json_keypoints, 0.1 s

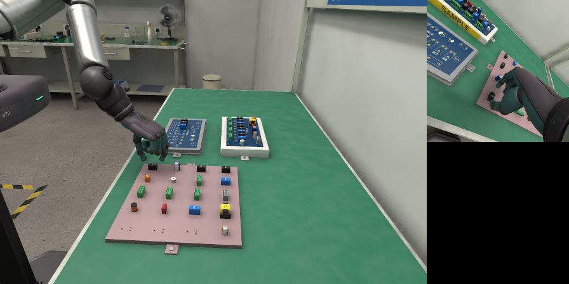R 450 70 39, 0 0 -100, 100 -1 0, 20, tips 15 22 125, 15 72 125, 6 43 74, -10 41 66, -21 39 59. Base. Camera 646 -589 422, -4 89 -45, 100 6 2
{"arm": {"points": [449.4, 69.9, 159.4, 429.4, 69.7, 39.4, 469.8, 69.5, 39.5], "thumb": [14.6, 22.2, 124.6], "index": [15.5, 72.2, 125.0], "middle": [6.4, 43.1, 73.7], "ring": [-9.9, 40.7, 65.5], "little": [-21.1, 39.4, 59.3]}, "base": [0.0, 0.0, 0.000]}

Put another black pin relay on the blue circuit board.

{"arm": {"points": [448.8, 69.4, 154.3, 428.5, 69.3, 34.3, 469.5, 69.0, 34.4], "index": [15.4, 72.1, 125.0], "middle": [6.3, 43.5, 73.5], "ring": [-10.0, 40.8, 65.4], "little": [-21.4, 39.5, 58.6]}, "base": [0.0, -0.1, 0.000]}
